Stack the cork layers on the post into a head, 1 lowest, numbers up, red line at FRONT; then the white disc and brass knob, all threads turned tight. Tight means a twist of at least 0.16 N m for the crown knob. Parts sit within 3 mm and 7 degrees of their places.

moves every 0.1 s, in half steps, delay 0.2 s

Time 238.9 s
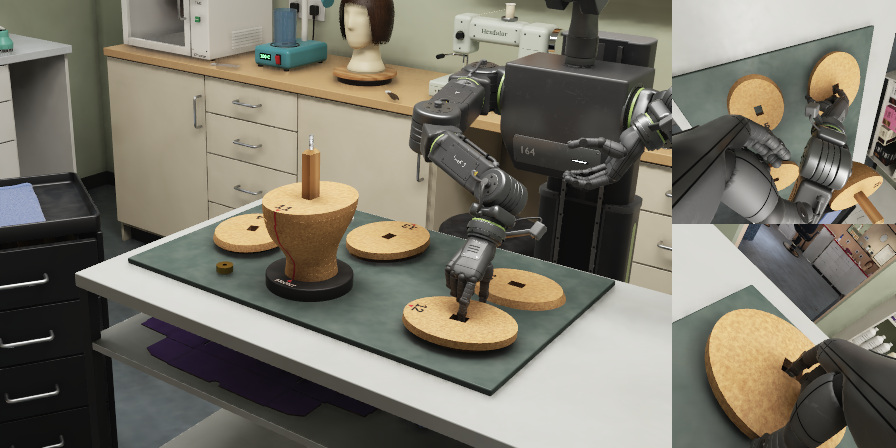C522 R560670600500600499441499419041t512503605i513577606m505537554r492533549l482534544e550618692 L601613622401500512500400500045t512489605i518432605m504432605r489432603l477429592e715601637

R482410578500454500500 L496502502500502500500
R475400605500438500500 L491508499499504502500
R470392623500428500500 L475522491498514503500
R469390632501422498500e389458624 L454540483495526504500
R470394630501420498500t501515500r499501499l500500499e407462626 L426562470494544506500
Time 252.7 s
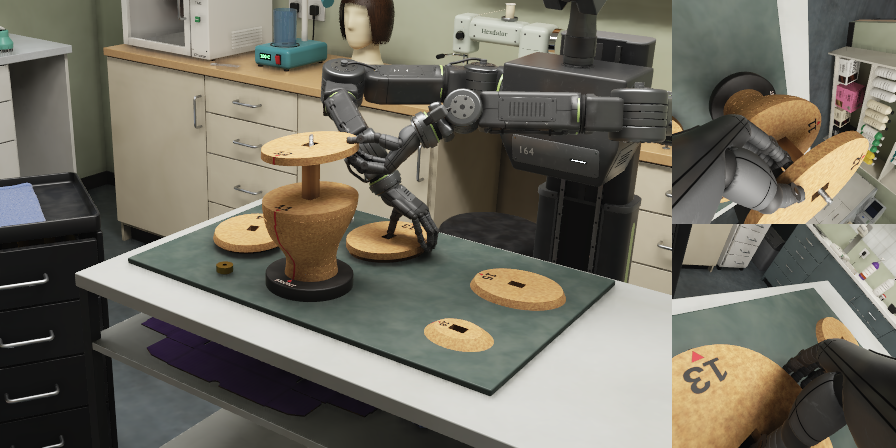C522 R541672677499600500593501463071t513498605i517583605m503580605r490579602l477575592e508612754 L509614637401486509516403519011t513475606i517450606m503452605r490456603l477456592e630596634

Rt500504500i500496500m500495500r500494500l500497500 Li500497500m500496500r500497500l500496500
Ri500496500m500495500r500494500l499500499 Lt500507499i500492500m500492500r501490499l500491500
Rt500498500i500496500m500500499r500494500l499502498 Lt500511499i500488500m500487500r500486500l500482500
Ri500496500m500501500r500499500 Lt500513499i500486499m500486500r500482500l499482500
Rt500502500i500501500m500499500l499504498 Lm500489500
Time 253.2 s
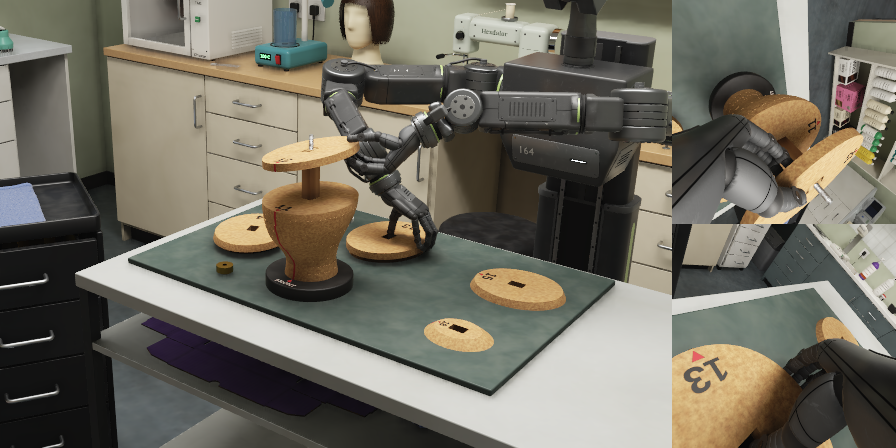C522 R541672677499600500593501463065t513498605i517576605m503575605r490571602l477569593e508612754 L509614637401485509516403519030t513483605i517439606m503441605r490443602l477442592e630596634

Rt500509500i500499500m500498500 Lr500491499l500491499
Rt500515501i500496501m500496500r500499500 Lm500497500
Rt500516501i500492501m500495500r500497500
Ll500499500
Rt499514500i500492500m500494500
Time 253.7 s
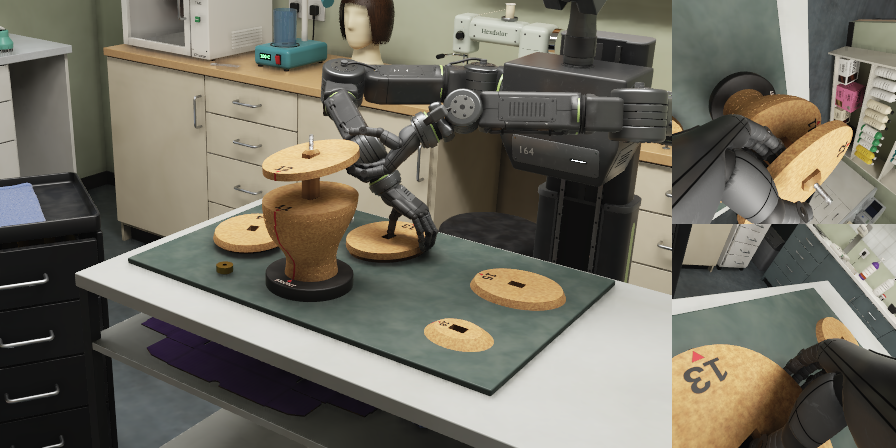C522 R541672677499600500593501463062t514501605i517576606m503575605r489572602l476572591e508612754 L509614637401485509516403519045t513490604i517432605m503432605r490431602l477430591e630596634

L502502501
L502508501
Rr500497500 L502514501
L502522501499500497500
L503530502501500491500
L504538500501498479500
L507540500502498466500
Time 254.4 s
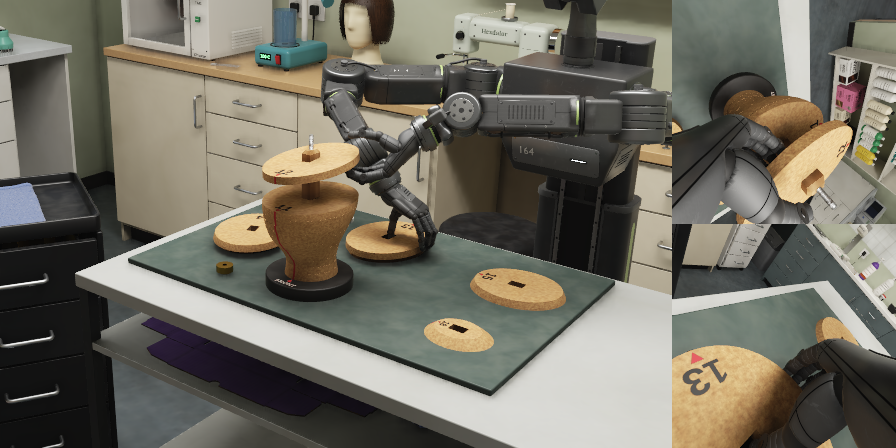C522 R541672677499600500593501463062t513501605i517575606m503574606r489571602l476572591e508612754 L509617637401487509514403519045t513490604i517432605m503432605r490431602l477430591e629597634

L511534502502500456500
L518524502501500453500
L533512507502498459500
L554502508503494469500
L579488514503486483500
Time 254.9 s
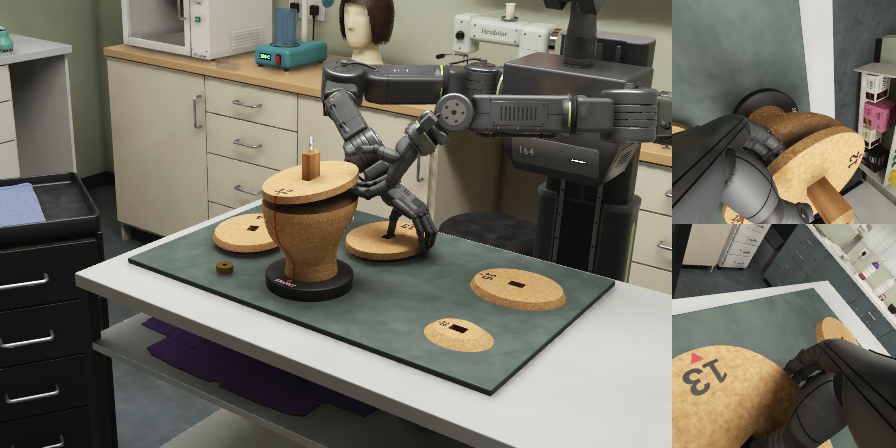C522 R541672677499600500593501463062t513501605i517576606m503574606r489571602l476572591e508612754 L511625637401513508488402517045t513490605i517432605m503432605r490431602l477430591e626595637

L603474517504474498500
R503492502 L626460525502460508500
R503482502 L644448531502448515500
R503472502 L652438536502440520500
R503466502 L657432539501434524500e593420509
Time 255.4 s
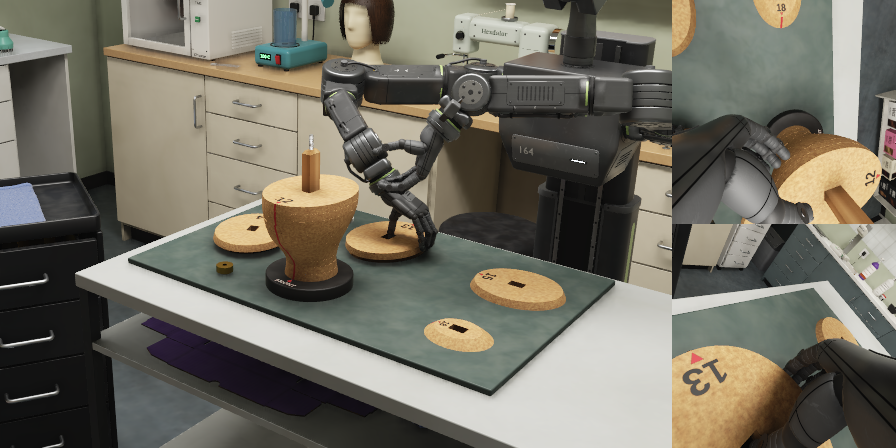C522 R541672677499600500593501463062t513501605i517575606m503574606r489571602l476572591e508612754 L528621639402518493481403513045t513490605i517432605m503432605r490431602l477430591e640583633

R504464498500504500500 L654430540499432525500e580424519
R503466492502510501500 L653430539497434527500e571416537
R503462480502522501500 L639436535495438523500e563404558
R504450467499538502500 L620446530494446520500e555400574
R504436453499554502500 L592460522496458514500e542414573
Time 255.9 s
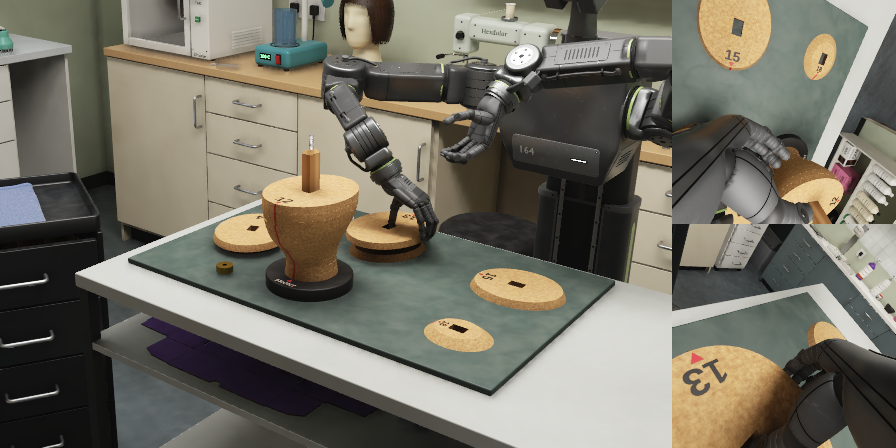C522 R541666676499600501592501460062t513501605i517575606m503574606r489571602l476572591e508609754 L558608645413503451492401508045t513490605i517432605m503432605r490431602l477430591e657566638

R504422441499568502500 L561474515496472510500e529438559
R505414432500578500500 L535484508499484506500e516462538
R505408428500584500500 Le508480521
R506406426498586499500
R506404426497586501500
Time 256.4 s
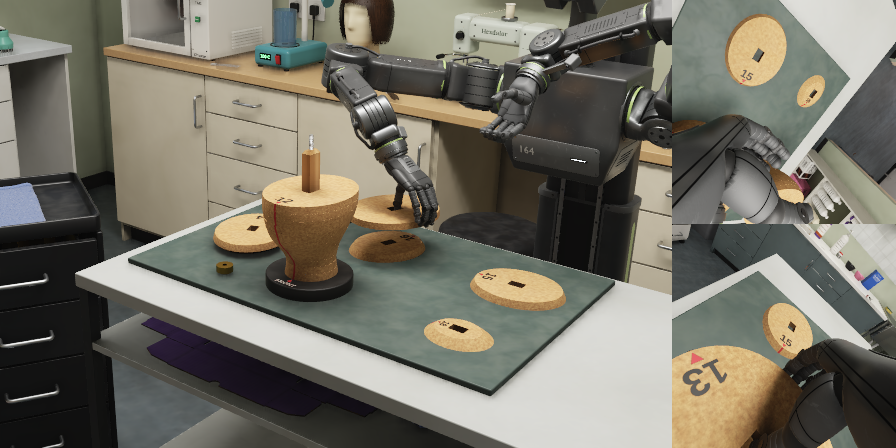C522 R541652666499600502568502427062t513501605i517575606m503574606r489571602l476572591e510599752 L573601649426495432498400510045t513490605i517432605m503432605r490431602l477430591e663554649

R507404429497586501500
R505404428497586501500e547406447 L503498502
R505404428499588502500e557404439
R506404426499588502500e567406434
R506404426499588502500e576412427
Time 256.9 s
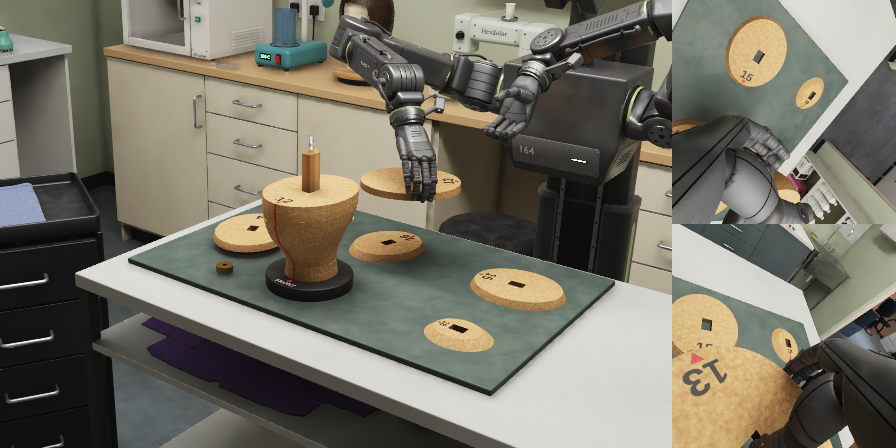C522 R542634651500600502515502401062t513501605i517575606m503574606r489571602l476572591e517581743 L574601648427495432498400510045t513490605i517432605m503432605r490431602l477430591e663554649

R506404426499588502500e585422421
R505404428499586502500e594432417
R505404428499586502500e603446411
R504408429499584502500e606460406
R506412433499580502500e607478404
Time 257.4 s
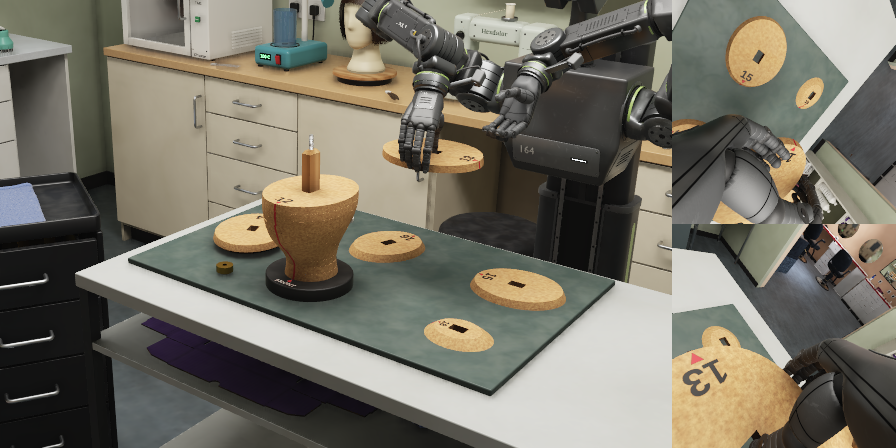C522 R543615636501600502456502410062t513501605i517575606m503574606r489571602l476572591e534566728 L574601648427495432498400510045t513490605i517432605m503432605r490431602l477430591e663554649

R506426445499568502500e596492414
R507444459499552502500e582500429
R506462475499534502500e561502451
R505478489
R502488497499508502500
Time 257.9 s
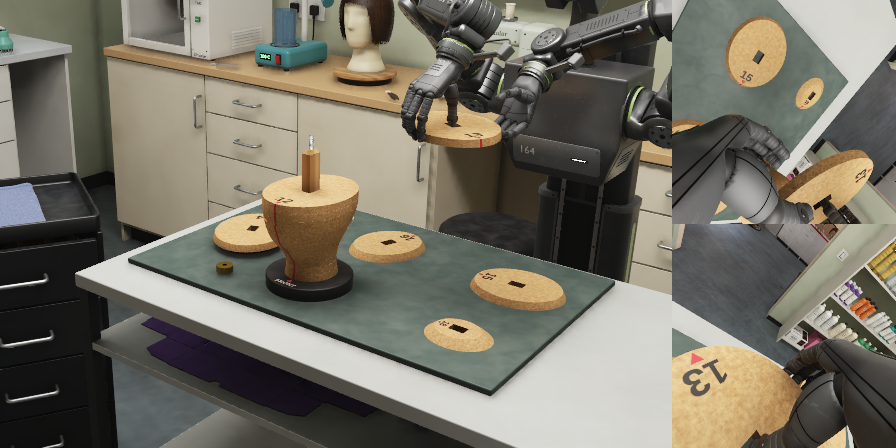C522 R543600624502600501420502440062t513501605i517575606m503574606r489571602l476572591e552563713 L574601648427495432499400509045t513490605i517432605m503432605r490431602l477430591e663554649

hold
R501498503
hold
hold
hold
hold
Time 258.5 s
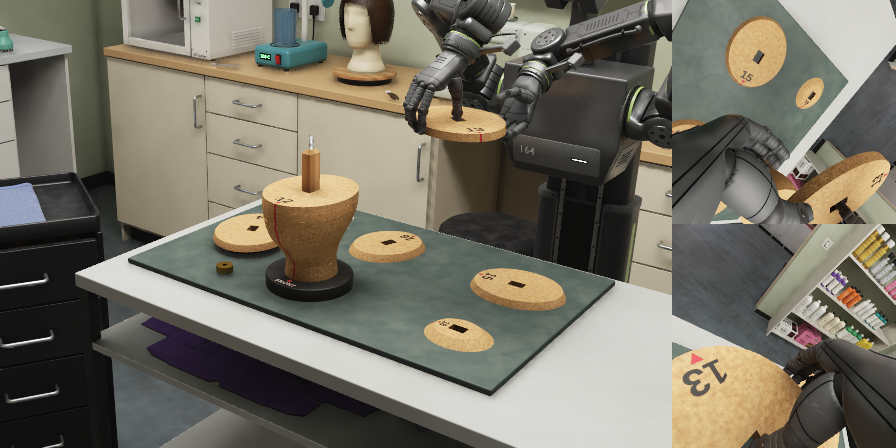C522 R544598623501600501417501445062t513501605i517575606m503574606r489571602l476572591e554563711 L574601648427495432499400510045t513490605i517432605m503432605r490431602l477430591e663554649

R497498505 L498498503
hold
hold
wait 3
L495498497t500495500i500505500m500505500r500505500l500506500
L485498490
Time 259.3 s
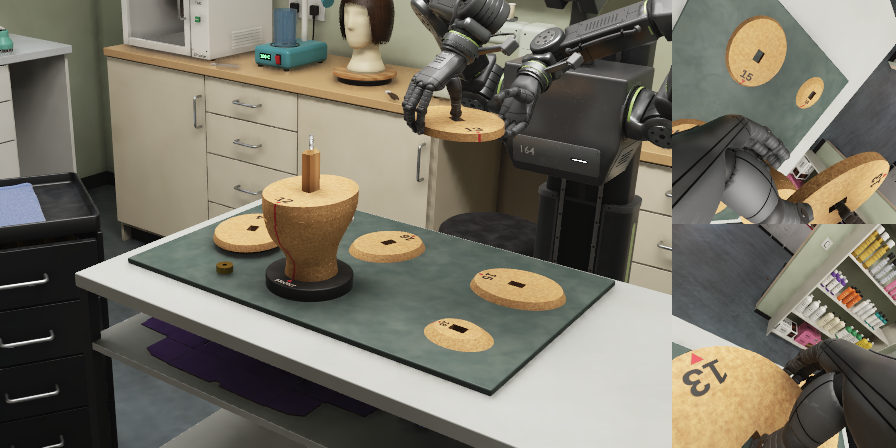C522 R543598623501600501417501445062t513501605i517575606m503574606r489571602l476572591e554563712 L573601648427495432499400510045t513490605i517432605m503432605r490431602l477430591e663554649

L473498479t500495500i500505500m500505500r500505500l500506500
L464496471t500496500i500504500m500505500r500504500l500506500
L462496469498500499500t500496500i500504500m500505500r500504500l500506500
L468496473t500496500i500504500m500505500r500504500l500506500
L477496481t500496500i500504500m500505500r500504500l500505500
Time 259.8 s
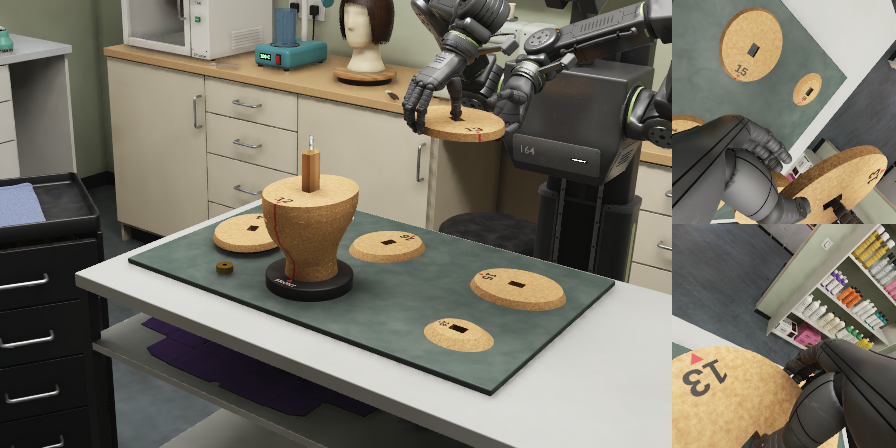C522 R543598623501600501417501445062t513501605i517575606m503574606r489571602l476572591e554563712 L567600643427495432498400510030t513483605i517439605m503440605r490439602l477440592e660555648

L487498490t500496500i500504500m500505500r500504500l500505500
L495498497t500495500i500504500m500505500r500504500l500505500
Lt500495500i500504501m500506500r500504500l500505500
Lt500495500i501504501m500506500r500504500l500505500
Lt500495500i501505500m500506500r500504500l500505500
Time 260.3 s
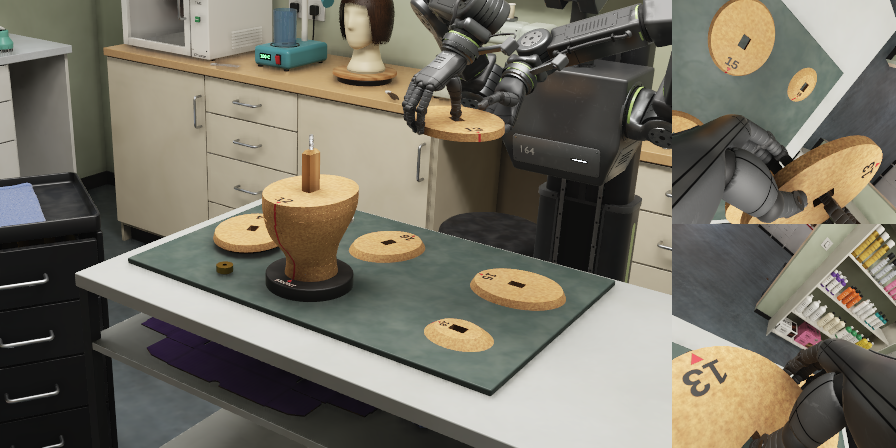C522 R543598623501600500417501445062t513501605i517575606m503574606r489571602l476572591e554563712 L565600641427495432498401510019t513477605i517444605m503447606r490444602l477447592e658556647

Lt500495500i500507500m500506500r500504500l500505500
Lt499495500i500507500m500506500r500504500l500505500
Lt499500500i500506500m500501500r500504500l500505500
Lt500495499i500503499m500502499r500507500
Lt501488497i499504498m501503498r500508500
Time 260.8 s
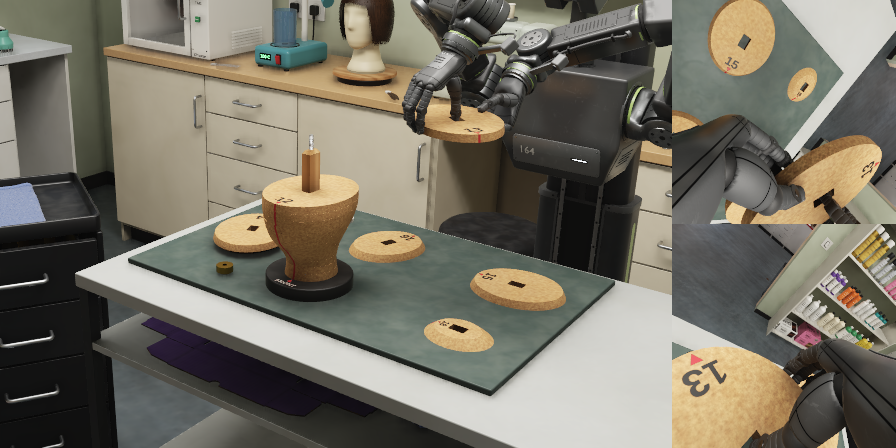C522 R543598623501600501417501445062t513501605i517575606m503574606r489571602l476572591e554563712 L565600641427495432498401510010t513475605i518451606m503453607r490450602l476454592e658556647

Lt502483494i499506497m501505497
Lt501483494i499507497r500501499
Li500508497r500502499
R501500503t500511500i499495500m501496499r501498500
R501498503t500504500i500498500m500499500r500499500 Lm500505498r500502499
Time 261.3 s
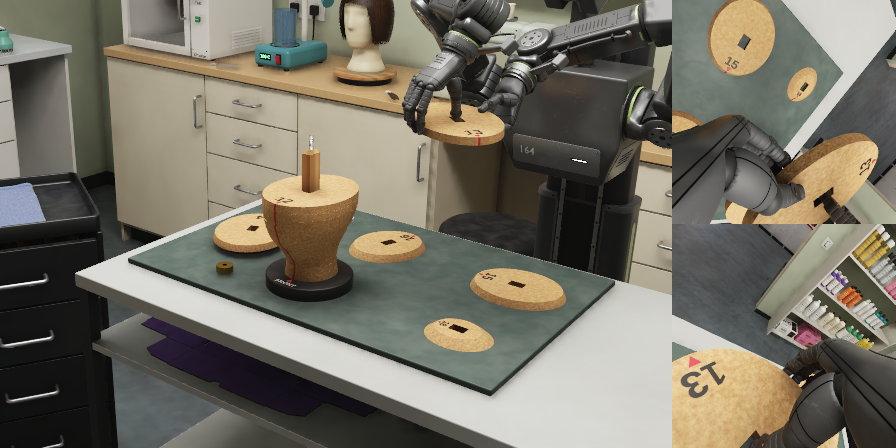C522 R543598623501600501417501445062t513501605i517575606m503574606r489571602l476572591e554563712 L565600641427495432498401510008t514473605i517451606m504453606r489454602l477456592e658556647

Rt500499500i500501500m500501500r500501500
R501496503t500499500i500502500m500502500r500502500l500502500
Rt500499500i500502500m500502500r500503500l500501500
R502496504t500498500i500503500m500503500r500503500l500503500
R502496504t500495500i500506500m500507500r500507500l500506498
R502490504m500508500r500510500l500510496
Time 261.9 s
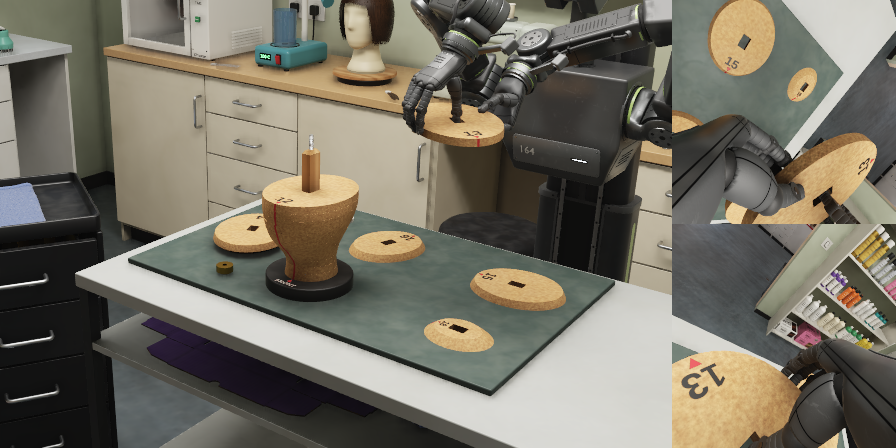C522 R543598623501600501417501445066t513499604i517577606m503576605r489573602l476574591e554563712 L565600641427495432498401510008t514473605i518451606m503453606r489455602l477456592e658556647

R501484506t500498500i500504500m500506500r500509500
R500472507l501504498 L499498502
R500460514l501500500 L494498501500502500500
R498454537500496500500e504470531 L479498499500510500500
R496454563500492500500e491452563 L457498497499522502500
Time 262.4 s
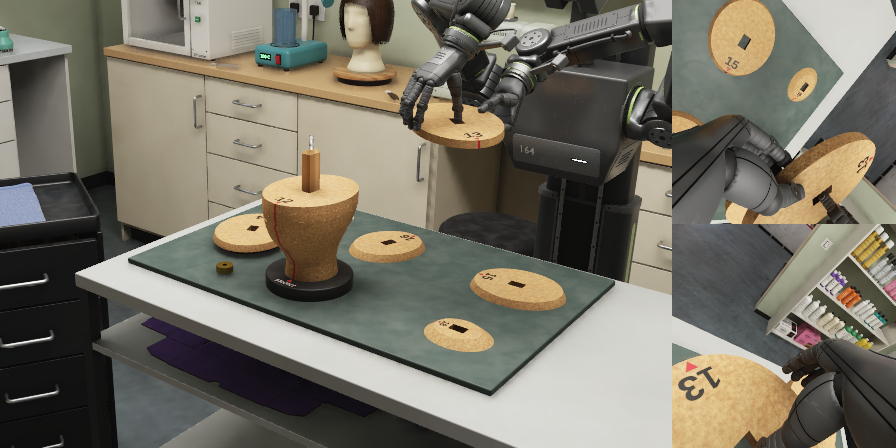C522 R543595624501600501417501445077t513495604i517584606m503584606r489584602l477583588e554562712 L565600641427495432498401510008t514473605i518451606m503453606r489455602l477456592e658556647

R493460602500488500500e469442603 L423498492496538502500e482526477
R488468632500484500500l500501500e449446634 L393500487495554504500e470540469
R483484652500482500500e435462653 L364500483492568505500e457552464
R478500656501480498500l500501500e430480657 L347500480492576505500e442562464
R468524645501480498500e428504649 L342500477494578506500e429568470
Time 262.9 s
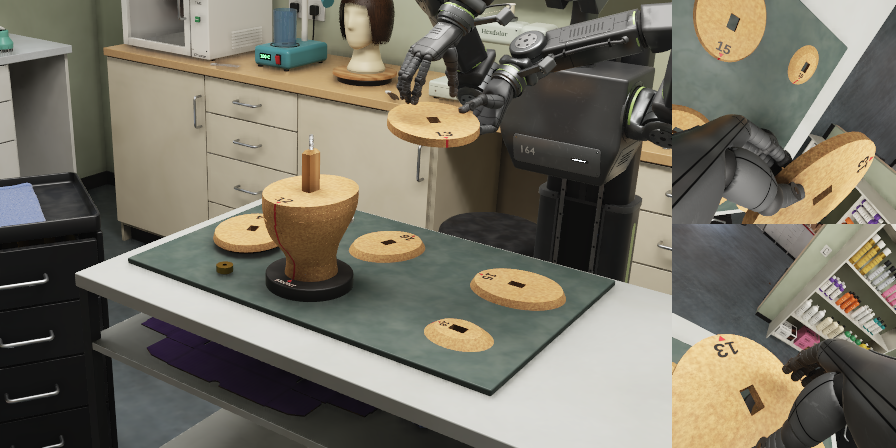C522 R542587639500600500420500439077t513495604i517584606m503584606r489584602l477583588e548552733 L551600639414494449501401511008t514473605i518451606m503453606r489455602l477456592e654562642

R459546633501480498500e422530635 L343500475495578508500e415584470
R446572620500478500500e415554624 L355496475494572510500
R437594612502478501500 L370494478495564511500
R433604604502478501500 L403494482496548510500
R435606596503480499500e420606598 L435498487499534509500
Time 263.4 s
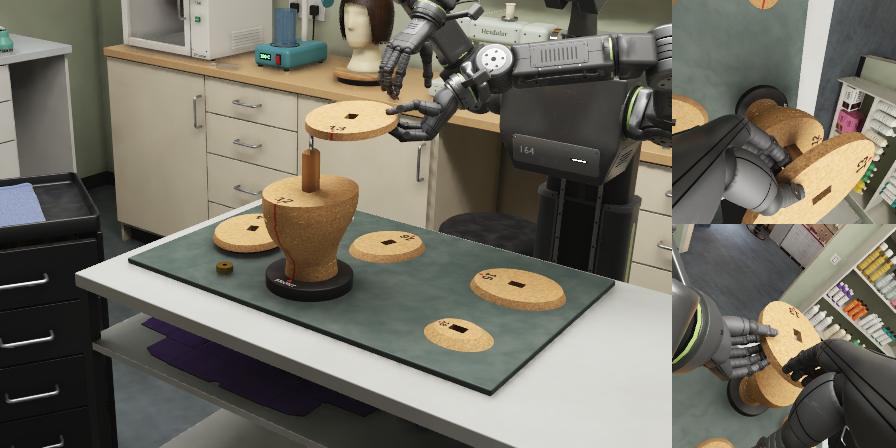C522 R532597669500600499431500428077t513495604i517584606m503584606r489584602l477583588e532557761 L517600636400491502510401512008t514473605i518451606m503453606r489455602l477456592e637579637

R446590582500484500500e430610581 L467498493500520507500t499485495r501502499
R460572564500486500500
R473546542 L498498499
R487526525
hold
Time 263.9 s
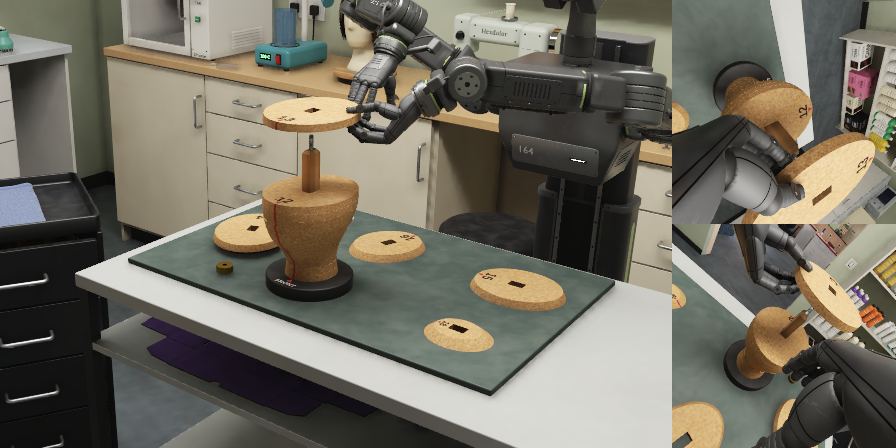C522 R521614683500600499439500421077t513495604i517584606m503584606r489584602l477583588e519576778 L508600635402487518514402510008t514473605i518451606m503453606r490455602l477456592e629590636

R500504504
hold
hold
hold
hold
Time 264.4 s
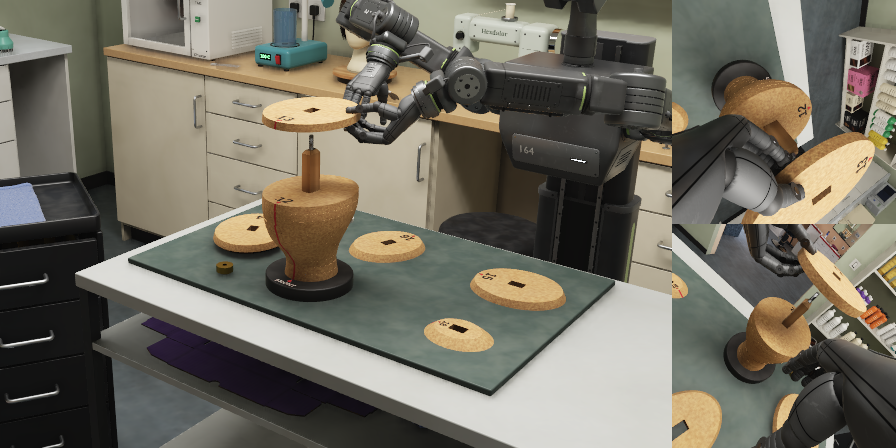C522 R519616685500600500440500420077t513495604i517584606m503584606r489584602l477583588e519578779 L508600635402487518515402510008t514473605i518451606m503453606r490455602l477456592e629590636

hold
hold
R506498499 L504498500
R507498497 L507498500
hold
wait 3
